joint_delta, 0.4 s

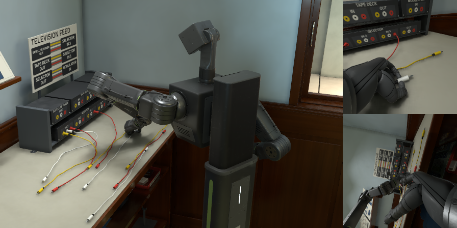R joints -49 10 7 126 131 -57 1, 245 -116 63, 2 86 50, 98 8 -18, 81, tips 13 -11 103, 18 89 104, 4 90 105, -10 90 102, -23 87 86. L joints 101 19 -132 118 -153 68 -11, 497 20 0, 27 -47 -84, -87 -50 0, 2, tips 15 -28 90, 16 -47 91, 6 -37 55, -8 -34 49, -17 -34 45. Torso joints 630. Base. Camera -1148 1276 892, 69 -63 -36, -66 -75 3

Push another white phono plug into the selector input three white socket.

R500500500500500499499500t500500500i500500500m499500500r500500500l500501500 L554510517524563494483498t500498499i501503499m500500502r500499500l500499500 B500500500
